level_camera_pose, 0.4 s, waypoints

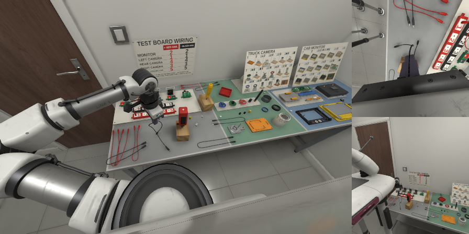R -99 459 330, 0 100 2, -60 -1 80, 1. Base. Head -11 52. Camera 654, 0 79 61, 100 0 0
R475615332500600502440499580001 B500500500 E500500

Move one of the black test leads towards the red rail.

R458641355500600502440499580000
